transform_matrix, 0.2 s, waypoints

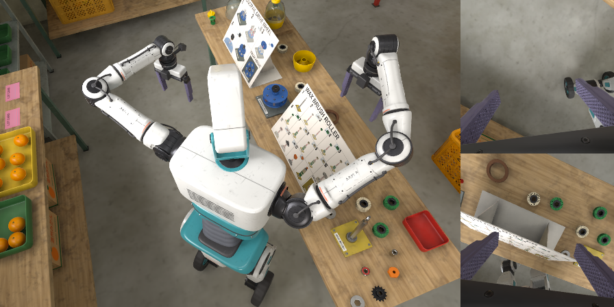R 501 -260 402, 0 0 -100, -43 -90 0, 128. L 353 456 240, 0 0 -100, 0 -100 0, 128. Base. Camera -345 -289 1313, 43 30 -85, 51 -86 -5
right matrix: 0.905 -0.426 -0.001 0.501 -0.426 -0.905 0.001 -0.260 -0.001 0.000 -1.000 0.402; gripper: 0.128
left matrix: 1.000 0.002 0.002 0.353 0.002 -1.000 -0.001 0.456 0.002 0.001 -1.000 0.240; gripper: 0.128
base: 0.000 0.000 0.000

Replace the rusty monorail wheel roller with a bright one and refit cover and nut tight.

right matrix: 0.909 -0.416 -0.001 0.500 -0.416 -0.909 0.003 -0.261 -0.002 -0.002 -1.000 0.402
left matrix: 1.000 0.002 0.001 0.353 0.002 -1.000 0.000 0.456 0.001 0.000 -1.000 0.240
base: 0.011 0.000 0.118
